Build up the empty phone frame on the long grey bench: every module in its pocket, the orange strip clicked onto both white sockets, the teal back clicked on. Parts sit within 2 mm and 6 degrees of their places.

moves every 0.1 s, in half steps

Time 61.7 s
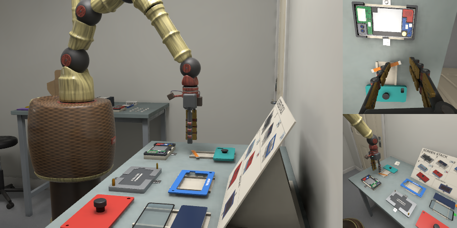C509 R521580603499600500512500599060e458431632

R622494454499486497500
R622496454499484497500
R624496455499484497500
R622496454499486497500
R617496457499486497500
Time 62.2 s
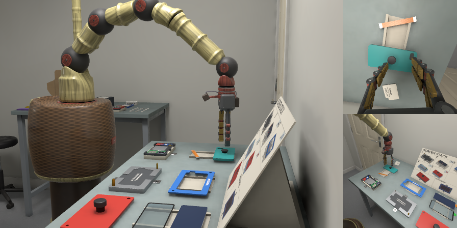C509 R552580591499600501499499600067e475451625

R605496461499488497500
R596498464499490497500
R580504471498490495500
R561512477498492495500
R534512489499496497500
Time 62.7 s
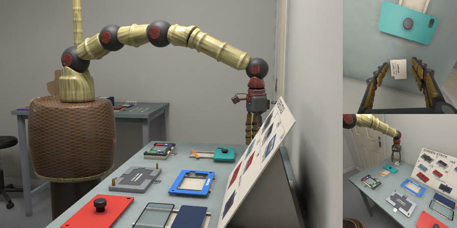C509 R578581581499600500489499599067e488477620

R510510497
R499504502
hold
hold
hold
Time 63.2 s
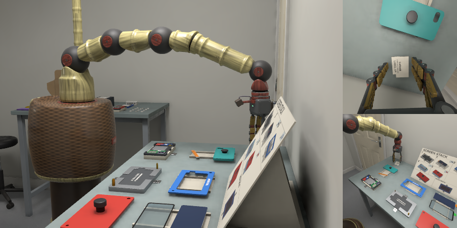C509 R581583580500600500488500599067e489482620

hold
hold
R494494504
hold
R494494504
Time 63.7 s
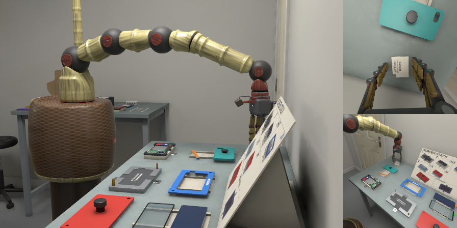C509 R581583580500600500488500599067e488481620

hold
hold
R499510504
R501524504
R499532504
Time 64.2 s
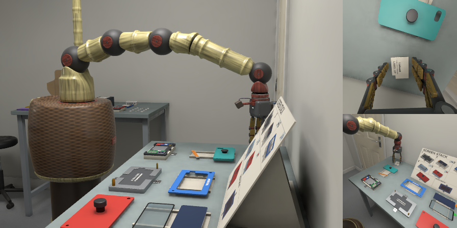C509 R581586580500600500488500599067e489484620

R499528504
R497518503
R495510502
R495502502
hold
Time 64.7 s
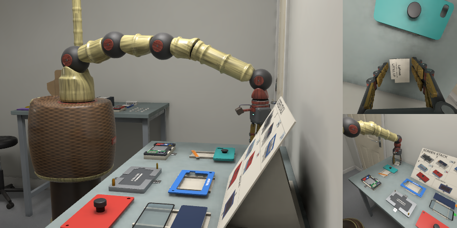C509 R582591580500600500488500599067e490488620

hold
R495500502498502499490
R495500502498502499490
R495500502500500500484
hold
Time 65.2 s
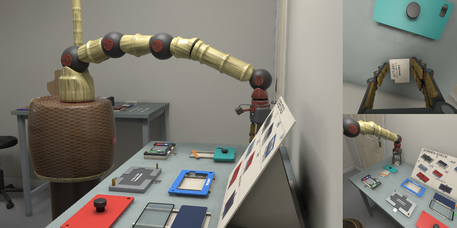C509 R582591580500600500489500599064e490488620

hold
hold
hold
hold
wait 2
R495486502
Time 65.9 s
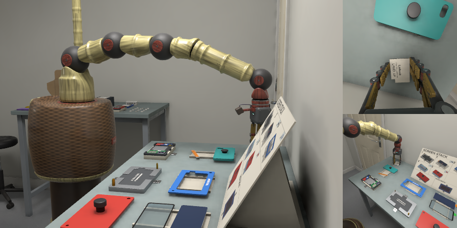C509 R582591580500600500489500599056e490488620

R494466504
R487444506498506499500
R473436510498514499500
R447452517500528500500
R424474522502540501500
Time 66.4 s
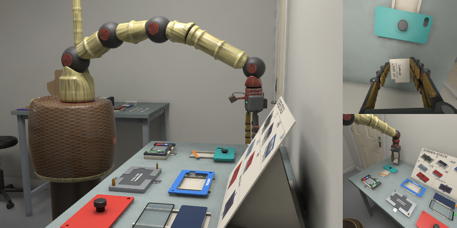C509 R576580582501600499500501600056e485471622

R404490525502552501500
R389494531502564501500
R380496534502568501500
R377496535501570503500
R377496535501570503500
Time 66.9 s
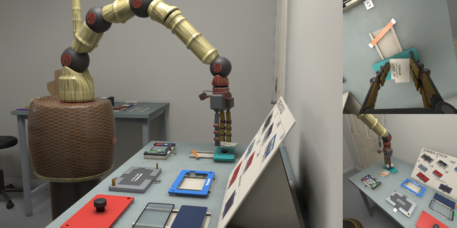C509 R544580591501600499560500580056e470445625

R379496536501570503500
R380496534501570503500
R378496533502570501500
R378498533502570501500
R378496533502570501500
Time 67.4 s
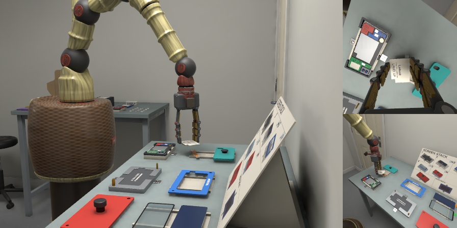C509 R511580599501600499597499526056e454429630

R382498535501570503500
R387498532501566503500
R406504526501554503500
R436512518502536501500
R467518510501520503500
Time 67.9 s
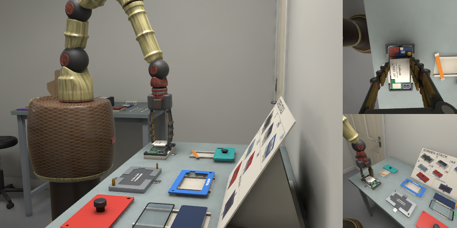C509 R487582606501600500598499478056e442421633

R489518502
R498512499
R497506501
R497502501
hold
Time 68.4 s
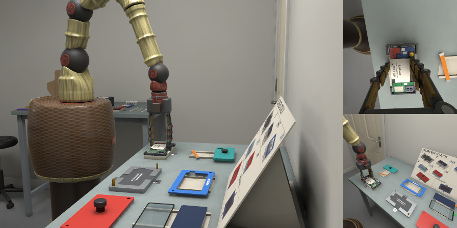C509 R487585606500600500597500476056e443423632

Re511496493
R499496502
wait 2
R497496501
hold
R498498499
hold
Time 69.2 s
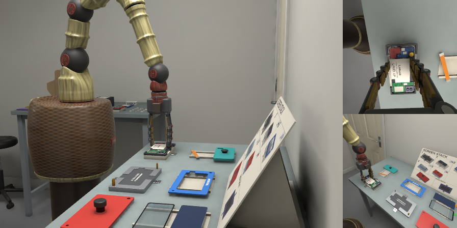C509 R487585606500600500597500477056e444423631

hold
hold
R499496502
R499494502501500498500
hold
hold
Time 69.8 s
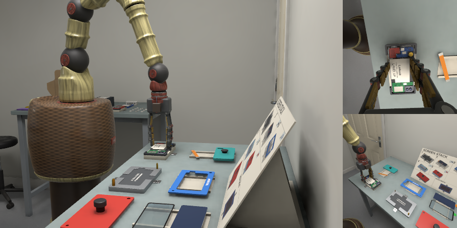C509 R487585606501600500597499476056e443423631

hold
R499498502500500500510
R499498502500500500506
hold
hold
hold
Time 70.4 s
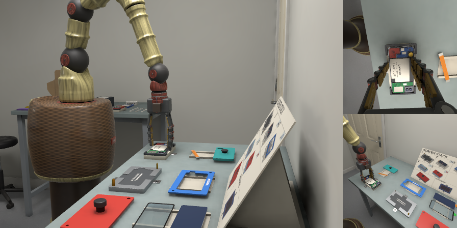C509 R487585606501600500597500476066e444423631

hold
R498492499
R498484499
R504476499500498500500
R512474496500496500500
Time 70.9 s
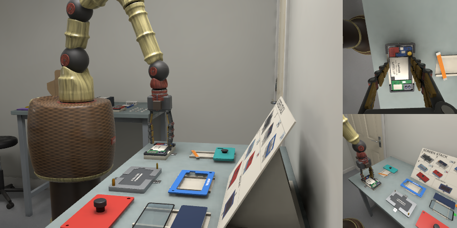C509 R488582606501600500597500477062e442422632

R538478484500488500462
R573486468498476499500
R601494455500468500500
R614498449499464502500
R606500453498468499500
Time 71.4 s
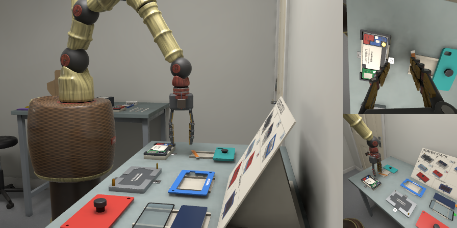C509 R512580595499600500600501503055e452428628

R583504464499474497500
R550504479499484497500
R520504492499492497500
R503502499
hold
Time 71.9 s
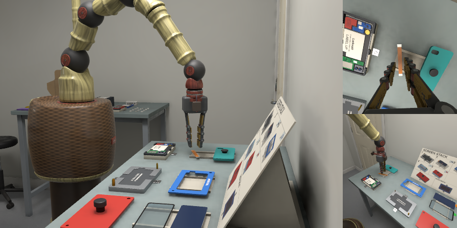C509 R521582591500600500599500513024e459435625

hold
hold
hold
hold
R499508502
R500522500
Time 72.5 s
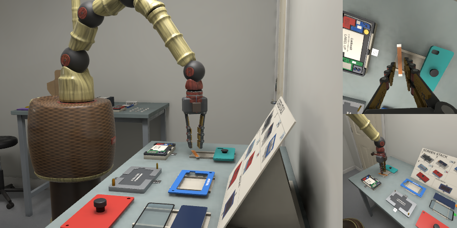C509 R521584591500600500599500513024e459435625

R497530501503500499500
R497526501
R497518501
R499510502
hold
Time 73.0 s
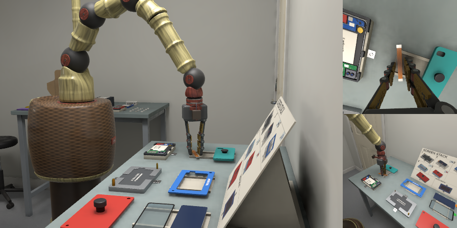C509 R521590590500600501599499513024e462440623

hold
R497496501498500499485
hold
hold
hold
